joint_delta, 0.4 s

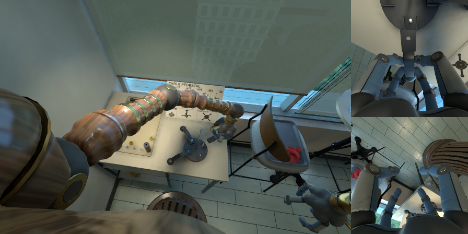R joints 107 88 -128 135 60 -65 -55, 304 -501 1133, 0 0 -100, 0 100 0, 80, tips 0 -50 179, 50 0 179, 0 50 179, -50 0 179. L joints -2 62 -104 58 74 -70 -26, 632 -128 963, -6 7 -100, 5 100 7, 33, tips 0 27 177, 26 -5 177, 4 -26 177, -25 3 176. Torso joints 671. Base. Camera 103 13 1903, 52 17 -84, 31 -95 -1

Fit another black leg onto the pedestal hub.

R501501501499503502497499t500500500i500500500m500500500r500500500 L520494485529487510517485t502481489i476520485m481524485r524481484 T499 B500500500
